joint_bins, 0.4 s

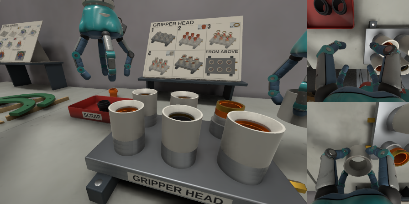R joints 89 33 -68 92 92 -94 13, 455 -58 141, 1 0 -100, 45 89 1, 52, tips 0 -32 123, 33 0 122, 0 33 123, -33 0 123. L joints 72 85 -52 132 -75 94 38, 337 306 180, 0 0 -100, 89 -46 0, 75, tips 0 44 123, 44 0 123, 0 -44 123, -44 0 123. Torso joints 405. Base. Head 34 21. Camera 154 52 217, 78 52 -35, 56 -83 0

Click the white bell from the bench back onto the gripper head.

154 88 131 98 138 121 145 75 128 128 128 128 128 128 128 128 128 128 128 128 127 127 127 128 126 127 128 153 128 128 128 128 128 128 128 128 128 128 128 128 130 128 128 128 128 128
